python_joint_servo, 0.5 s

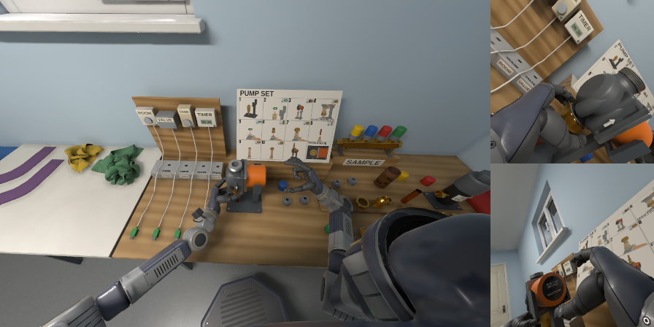R joints 90 12 -54 70 126 -91 -52, 421 -264 201, 27 96 0, 68 -19 71, 89, tips 15 -5 124, 24 99 125, 6 98 126, -10 40 66, -21 39 59. L joints 53 30 -116 84 72 24 48, 471 -77 136, 23 -97 0, -97 -23 0, 60, tips 15 -9 124, 24 -84 125, 6 -84 126, -10 -40 65, -21 -39 59. Torso joints 684. Base. Head -14 49. Camera 107 -20 693, 64 -16 -75, -25 -97 0
right.servo_j([1.568, 0.209, -0.942, 1.217, 2.193, -1.593, -0.914])
right.gripper.move(0.089)
right.move_thumb(0.015, -0.005, 0.124)
right.move_index(0.024, 0.099, 0.125)
right.move_middle(0.006, 0.098, 0.126)
right.move_ring(-0.010, 0.040, 0.066)
right.move_little(-0.021, 0.039, 0.059)
left.servo_j([0.931, 0.517, -2.021, 1.460, 1.256, 0.427, 0.846])
left.gripper.move(0.060)
left.move_thumb(0.015, -0.009, 0.124)
left.move_index(0.024, -0.084, 0.125)
left.move_middle(0.006, -0.084, 0.126)
left.move_ring(-0.010, -0.040, 0.065)
left.move_little(-0.021, -0.039, 0.059)
torso.move(0.684)
base.move(0.000, 0.000, 0.000)
head.move(-0.251, 0.851)

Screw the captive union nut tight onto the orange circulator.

right.servo_j([1.570, 0.207, -0.942, 1.217, 2.192, -1.596, -0.915])
right.gripper.move(0.088)
right.move_index(0.024, 0.098, 0.125)
left.servo_j([0.461, 1.085, -2.229, 1.119, 0.862, 0.818, 1.886])
left.move_index(0.024, -0.083, 0.125)
left.move_middle(0.007, -0.084, 0.126)
left.move_ring(-0.010, -0.040, 0.066)
